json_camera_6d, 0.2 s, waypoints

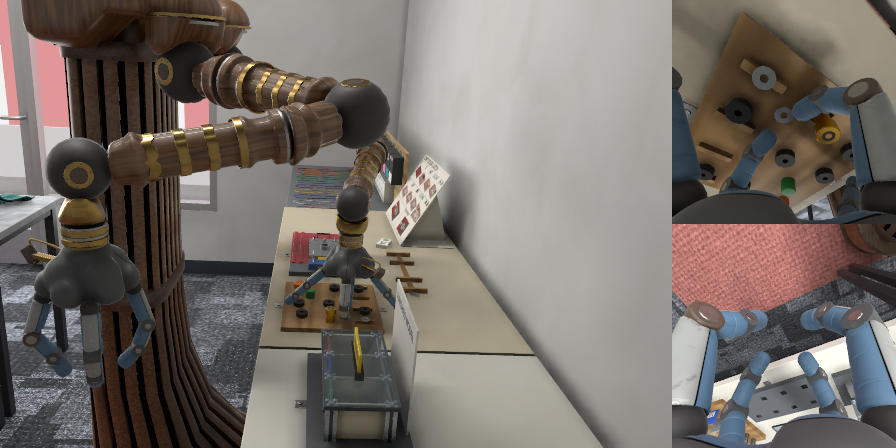R -349 198 820, -5 96 29, 93 -6 37, 60, tips 0 -40 179, 40 0 179, 0 40 179, -40 0 179. L 26 221 1414, -5 95 29, -13 29 -95, 34, tips 0 27 163, 144 0 159, 0 -27 163, -146 0 158. Base. Camera 644, 5 -96 -29
{"right": {"position": [-0.349, 0.198, 0.820], "rotation": [-0.373, -0.289, 0.882, 0.926, -0.062, 0.372], "gripper": 0.060, "thumb": [0.000, -0.040, 0.179], "index": [0.040, 0.000, 0.179], "middle": [0.000, 0.040, 0.179], "ring": [-0.040, 0.000, 0.179]}, "left": {"position": [0.026, 0.221, 1.414], "rotation": [0.991, 0.088, -0.105, -0.126, 0.286, -0.950], "gripper": 0.034, "thumb": [0.000, 0.027, 0.163], "index": [0.144, 0.000, 0.159], "middle": [0.000, -0.027, 0.163], "ring": [-0.146, 0.000, 0.158]}, "base": [0.000, 0.000, 0.000]}

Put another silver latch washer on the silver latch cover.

{"right": {"position": [-0.349, 0.198, 0.820], "rotation": [-0.373, -0.289, 0.882, 0.926, -0.062, 0.372], "gripper": 0.060, "thumb": [0.000, -0.039, 0.179], "index": [0.040, 0.000, 0.179], "middle": [0.000, 0.040, 0.179], "ring": [-0.040, 0.000, 0.179]}, "left": {"position": [0.025, 0.230, 1.416], "rotation": [0.990, 0.087, -0.107, -0.127, 0.284, -0.950], "gripper": 0.034, "thumb": [0.000, 0.027, 0.163], "index": [0.146, 0.000, 0.158], "middle": [0.000, -0.027, 0.163], "ring": [-0.146, 0.000, 0.158]}, "base": [0.000, 0.000, 0.000]}
